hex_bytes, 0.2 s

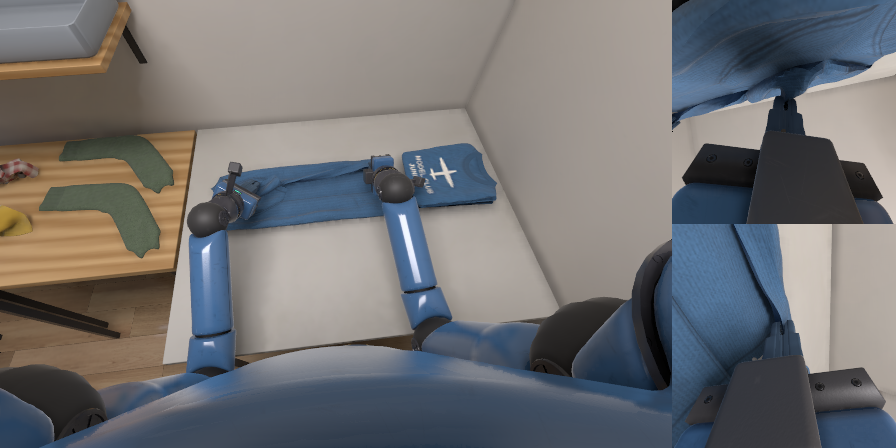R 109 668 561, -10 60 80, -7 -80 59, 3. L -222 650 475, 15 58 80, -87 -30 38, 3. Base. Camera 1483, 0 87 49, 100 0 0

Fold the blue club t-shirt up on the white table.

7FF7EC7FC7F17FA7F6FC78707B27D97F87ED801FEC800800800
